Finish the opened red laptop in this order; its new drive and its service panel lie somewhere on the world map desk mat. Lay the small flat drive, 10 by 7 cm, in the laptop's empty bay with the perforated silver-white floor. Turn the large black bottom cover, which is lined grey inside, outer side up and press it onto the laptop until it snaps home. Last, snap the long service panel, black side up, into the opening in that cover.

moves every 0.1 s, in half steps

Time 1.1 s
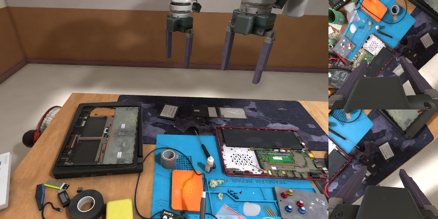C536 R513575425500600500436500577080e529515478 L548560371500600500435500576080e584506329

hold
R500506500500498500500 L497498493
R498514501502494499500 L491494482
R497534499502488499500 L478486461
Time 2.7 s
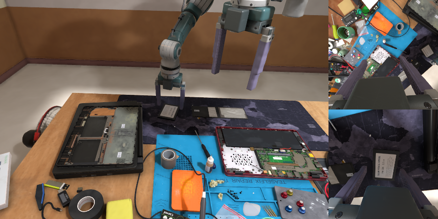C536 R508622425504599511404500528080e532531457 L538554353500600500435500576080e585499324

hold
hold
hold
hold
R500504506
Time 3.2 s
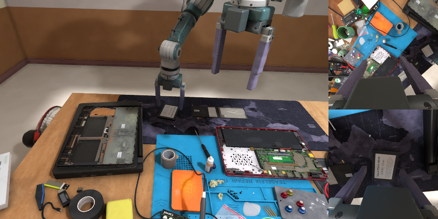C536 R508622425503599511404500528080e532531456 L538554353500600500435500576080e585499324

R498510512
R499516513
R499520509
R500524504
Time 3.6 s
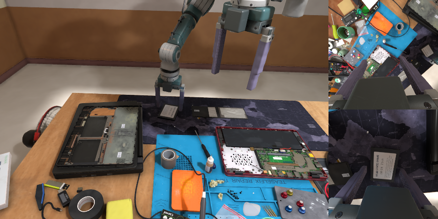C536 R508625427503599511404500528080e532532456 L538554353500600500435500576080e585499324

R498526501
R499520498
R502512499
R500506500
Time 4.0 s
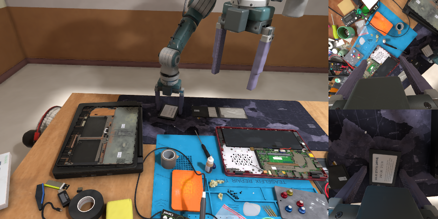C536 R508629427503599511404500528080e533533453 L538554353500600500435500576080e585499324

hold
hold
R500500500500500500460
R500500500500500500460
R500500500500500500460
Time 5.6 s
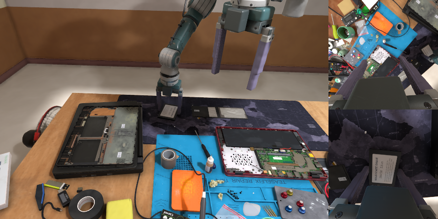C536 R508629427503599511404500528069e533533453 L538554353500600500435500576080e585499324

R506454498500510500500
R514442492500522500500
R533434476500534500500
R551438462500540500500
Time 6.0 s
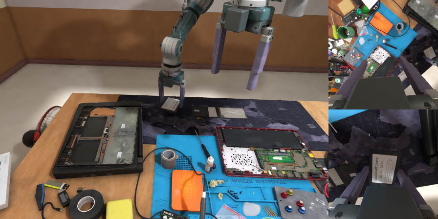C536 R509620426504599510407500537069e533531460 L538554353500600500435500576080e585499324

R570452448499542498500
R577468441499542498500
R581482433499544498500
R580490431499544498500
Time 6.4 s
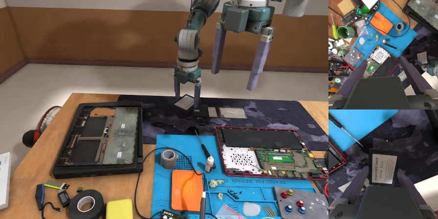C536 R525611414507599508424500565069e539534459 L538554353500600500435500576080e585499324

R577494430499544498500
R577494428500542500500
R574496427500542500500
R573496425499542498500
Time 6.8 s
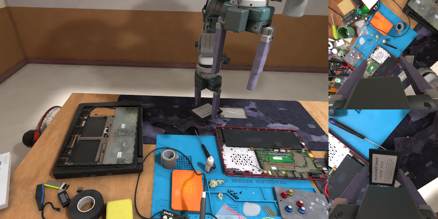C536 R540609399509599506446500584069e548540449 L538554353500600500435500576080e585499324

R569496425499542498500
R567492421500542500500
R564490418498542501500
R559486416498542501500
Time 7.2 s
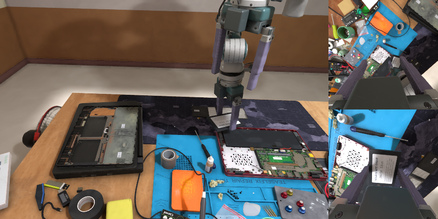C536 R553608384511599503472500596069e558542436 L538554353500600500435500576080e585499324

R551484419497540499500
R542482423500538500500
R531486433500532500500
R521492446500524500500e504486455
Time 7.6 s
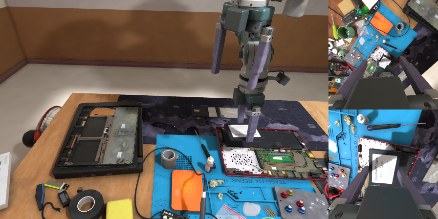C536 R562605369511599500498500600069e565539423 L538554353500600500435500576080e585499324

R510502470497514499500e490492476
R502510488e485498491
R499510498
R500506500500500500500
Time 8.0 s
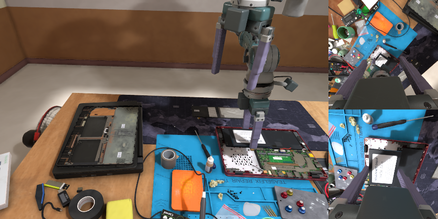C536 R563606365511599499504501600069e563538420 L538554353500600500435500576080e585499324

hold
R500500500
hold
R500504500 L500504500
R500516500e500518500 L500516500e499514498
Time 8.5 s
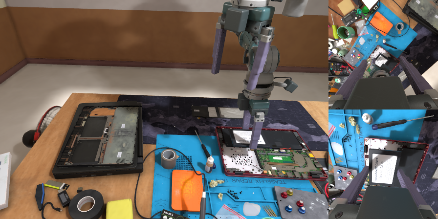C536 R564607365511599499504501600069e563538420 L538554353500600500435500576080e585499324

R500534500e500536500 L500534500e499532498
R500550500e500548500 L500550500e500548500
R500554500e499546498 L500554500e502552499
R500552500e499544498 L500554500e502550499
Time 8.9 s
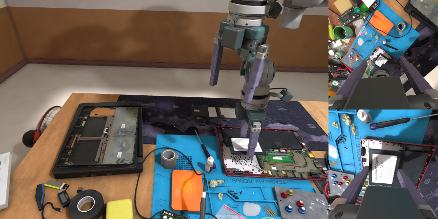C536 R564614365511599499504500600069e563546419 L538562353500600500435500576080e585508324

R500542500e500544500 L500544500e500544500
R500528500e501542502 L500528500e499536498
Re501526502 L500510500
hold
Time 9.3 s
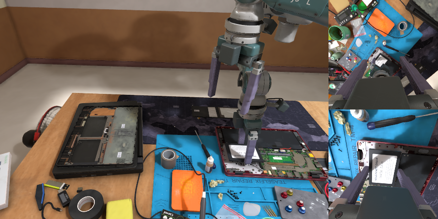C536 R564622365511599499504501600069e563554420 L538569353500600500435500576080e585515324

hold
hold
hold
R499504496
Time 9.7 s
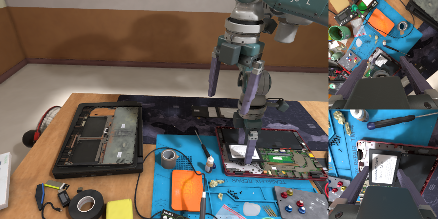C536 R564622365511599499504500600069e563554420 L538569352500600500435500576080e585514324

R497506493
R499508492
R500510494e490496491
R499512496e487498494
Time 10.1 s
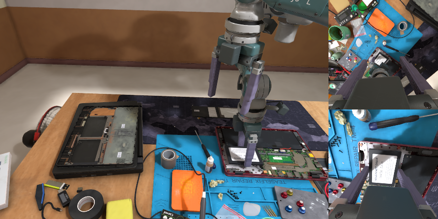C536 R563624363511599499504500600069e562553418 L538569353500600500435500576080e585514324

R498514501e488498496
R500512500e492500497
R500510500
R500506500
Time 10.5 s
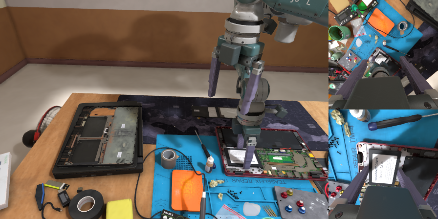C536 R563626363511599499504500600069e560553418 L538569353500600500435500576080e585514324

hold
hold
R500500500500500500510
R500500500500500500504
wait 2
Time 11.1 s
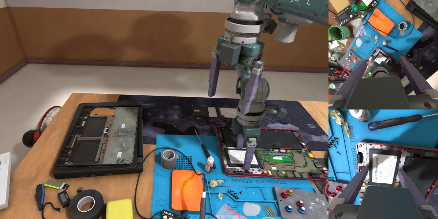C536 R563626363511599499504501600077e560553418 L538569352500600500435500576080e585514324

hold
hold
hold
hold
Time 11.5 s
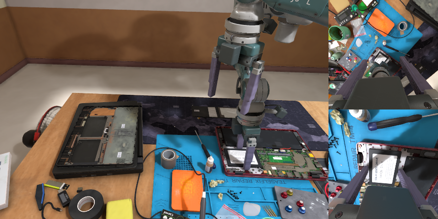C536 R563626363511599499504501600073e560553418 L538569352500600500435500576080e585514324

R500486500 L496490495
R496470501501500502500 L492476486
R483442507501500508500 L482452471
R465422514501498513507 L475436460
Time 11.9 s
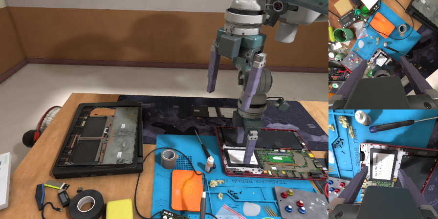C536 R561618364508600499504500600073e561553419 L535563349500600500435500576080e584512323

R440418527500498517500 L475432458
R418428537501498519500 L479440463
R400438545502498521500 L483454474
R391450546502498521500 L490472485e496470500
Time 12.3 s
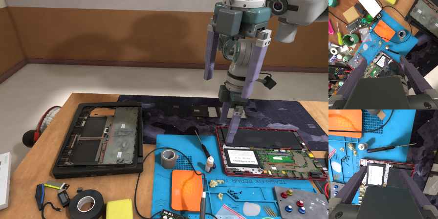C536 R545604371495600499502501600080e555555425 L531552342500600500435500576080e583504323

R387460550500498522500 L494486491
R387468550499498520500e440494544
R385474551501498519500
R383478552502498521500
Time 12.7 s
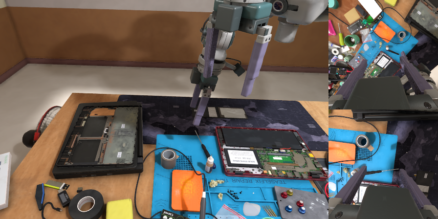C536 R522598381482598499501501600080e544554434 L531551341500600500435500576080e582502323

R385484551502498521500
R385488551502498521500
R382492550500496522500
R382496550499496520500
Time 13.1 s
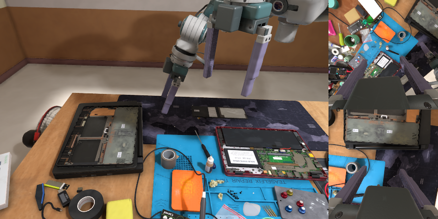C536 R499596391469595498499501600080e535551443 L531551341500600500435500576080e582502323

R383500552499498520500
R385502551499498520500
R387506550500498522500
R387512550500498522500
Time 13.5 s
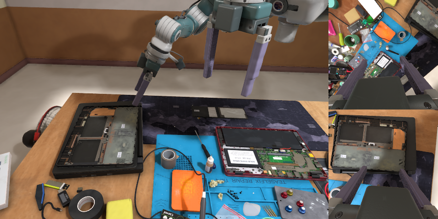C536 R476596402456590498497501600080e529546451 L531551342500600500435500576080e582502323

R387518550500498522500e476478521
R387526550500498522500e477480512
R394536547499498520500
R402546542499498520500
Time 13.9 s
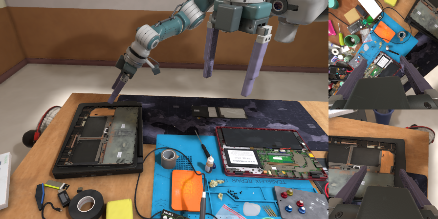C536 R454602411445583497496501600080e525543453 L531551342500600500435500576080e582502323

R423556533500498517500
R446560522502498514500
R476550510499498509500
R493536503
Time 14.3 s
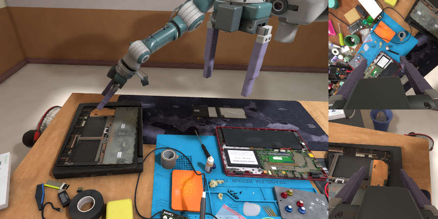C536 R444612416438578497495500600080e523543447 L531551341500600500435500576080e582502323

R502520499
hold
R501502497
hold
hold
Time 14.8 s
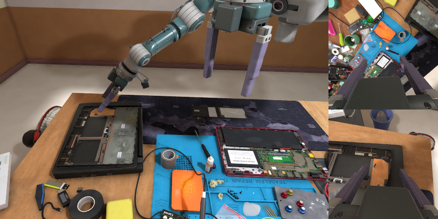C536 R444614416438578496495500600080e523543445 L531551341500600500435500576080e582502323

R503502492500502500500
R506504487
R506508487502504499500 L500500500
R503512492
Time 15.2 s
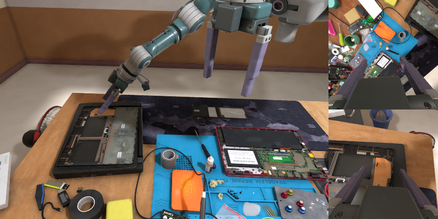C536 R445615414438578498497500600080e524543443 L531551342500600500435500576080e582502323

hold
R500504500
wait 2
R500500500
R500506500
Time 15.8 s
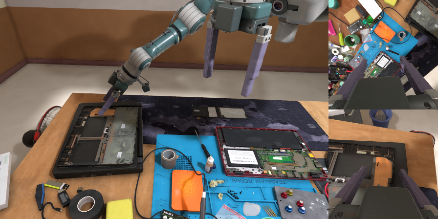C536 R445616413438578498497500600080e524543441 L531551342500600500435500576080e582502323

R500516500499502498500
R500522500
R500522500
R500520500
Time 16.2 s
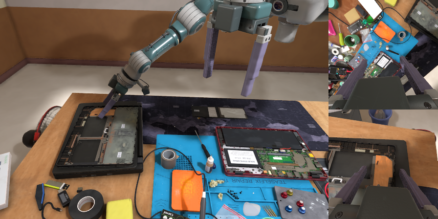C536 R445619413439579499498500600080e523543438 L531551342500600500435500576080e582502323

R500514500
hold
R500502500
hold
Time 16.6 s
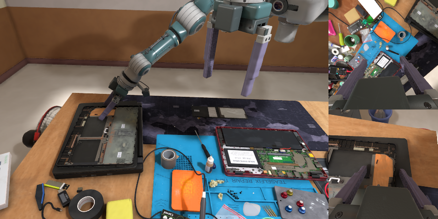C536 R445621414439579499498500600080e522542435 L531551342500600500435500576080e582502323

R500500500500498500460
R500500500500498500460
R500500500500500500460
hold
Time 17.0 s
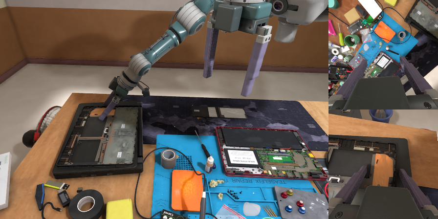C536 R445621413439579498497500600076e522542435 L531551342500600500435500576080e582502323

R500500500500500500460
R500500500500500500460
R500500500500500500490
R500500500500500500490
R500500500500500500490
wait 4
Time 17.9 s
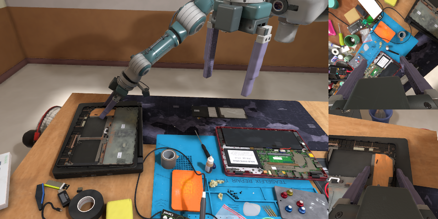C536 R445621413439579498497500600063e522542435 L531551342500600500435500576080e582502323

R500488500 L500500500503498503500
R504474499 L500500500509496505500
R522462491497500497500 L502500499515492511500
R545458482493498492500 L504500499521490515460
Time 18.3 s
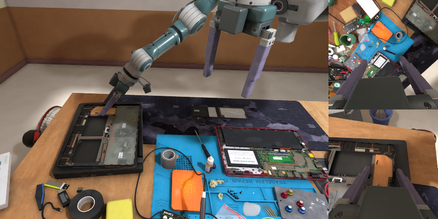C536 R446617413439579498497500600064e524544441 L531551342496600505434494574080e585503321

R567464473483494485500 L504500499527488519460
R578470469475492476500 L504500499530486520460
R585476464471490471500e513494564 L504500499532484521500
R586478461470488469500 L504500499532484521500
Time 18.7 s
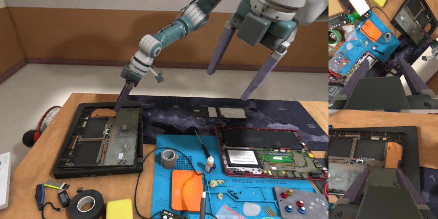C536 R463610406453586481493518598064e528545455 L532551341479594526429467562067e595509314

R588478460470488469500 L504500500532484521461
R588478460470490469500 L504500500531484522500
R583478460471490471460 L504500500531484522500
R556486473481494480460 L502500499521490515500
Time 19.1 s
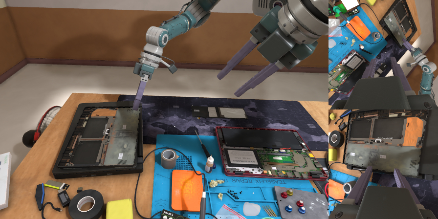C536 R479605399472588462492537592054e531543463 L533551341462583541430445545032e607516311

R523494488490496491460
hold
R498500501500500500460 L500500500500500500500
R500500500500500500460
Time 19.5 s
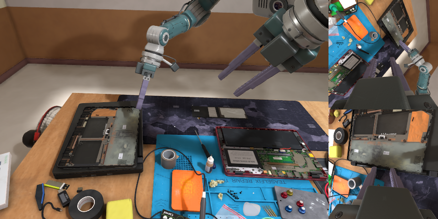C536 R480605398474588460492540591028e531543464 L533551341461581543430443544032e609517310

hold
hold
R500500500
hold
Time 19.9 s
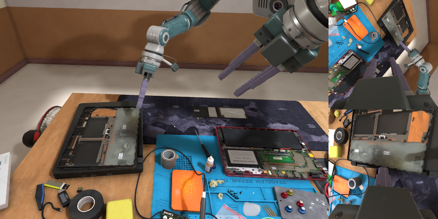C536 R480605398474588459491540591000e531543464 L533551341461581543430443544032e609517310

R497498499500500500532
R491494493503502503500
R477486486507502506500
R458470472513504512500
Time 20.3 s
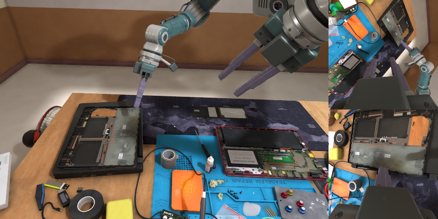C536 R477603396472588462491537593001e530543462 L533551341461581543430443544032e609517310

R439458460521506515500
R423450449525508520500
R412444443529510523500
R410444444529510525500
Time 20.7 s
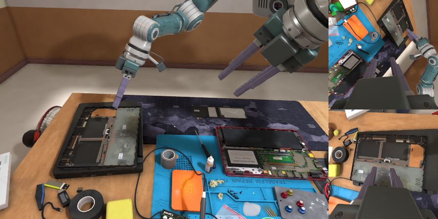C536 R462593386458589480493519598032e522542445 L533551341461581543430443544032e609517310

R415450444527508524500
R427462452523506521500
R441474461519506516500
R465494477513504510500
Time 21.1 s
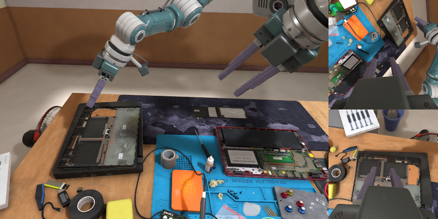C536 R449587378447585495496504600032e517533424 L533551341461581543430443544032e609517310

R483508490
R495510498501500502500
hold
hold
hold
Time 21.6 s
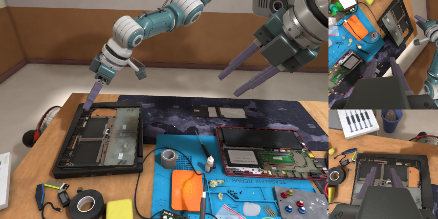C536 R447587376446584497497501600032e517531419 L533551341461581543430443544032e609517310

hold
R500506500 L500504500
R500518500e499516503 L500516500e500516500
R502532499e499534503 L500532500e500534500
R500546500e501546502 L500548500e500546500
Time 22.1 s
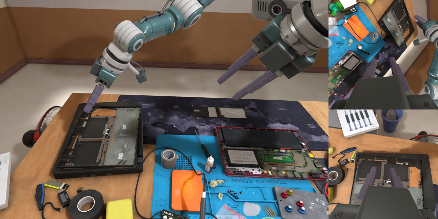C536 R447591376445584497497501600032e517534420 L533554341461581543430443544032e609520310

R500558500e503548497 L500556500e503552501
R500558500e503548497 L500556500e503552501
R500552500e502548499 L500552500e503550501
R500544500e499546503 L500544500e500546500
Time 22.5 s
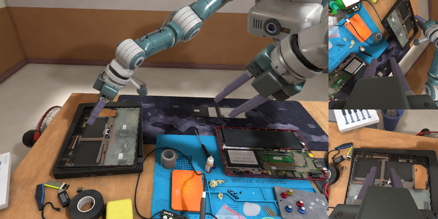C536 R447602377446584497497501600032e517543419 L533565341461581543430443544032e610530310

R500544500e500546500 L500546500e500546500
R500544500e500546500 L500544500e500546500
R500546500e500546500 L500546500e500546500
R500540500e497546503 L500538500e499542498
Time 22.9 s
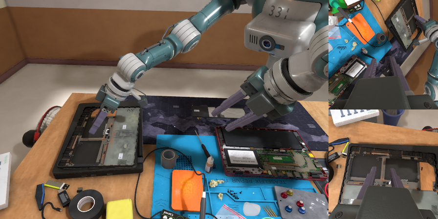C536 R447611376446584497497501600032e517553419 L533574341461581543430443544032e610540310

R500524500e498538505 L500524500e499532498
hold
hold
hold
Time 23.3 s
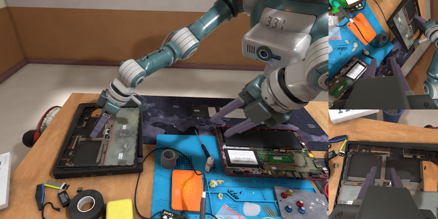C536 R447614376446584497497501600032e517557420 L533577341461581543430443544032e609544310

R500502500
hold
R500502500 L500502500
R500514500502500499500
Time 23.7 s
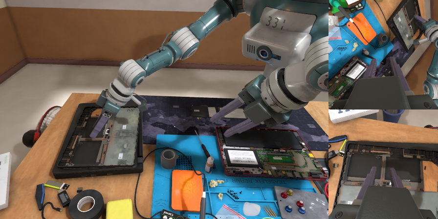C536 R447614377446584497497501600032e517557420 L533577341461581543430443544032e609544310

R501526502
R500532500501500497500
R501532502
R500524500
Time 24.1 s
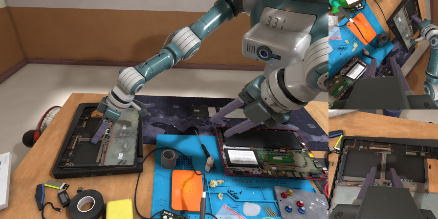C536 R447620377447585498497501600032e517556416 L533577341461581543430443544032e609544310

R500514500
R500506500
hold
R500502500500500500468
hold
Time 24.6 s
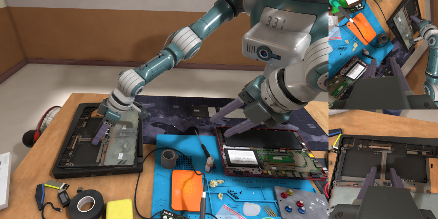C536 R447621377447585498497500600032e518556415 L533577341461581543430443544032e609544310

hold
hold
hold
hold
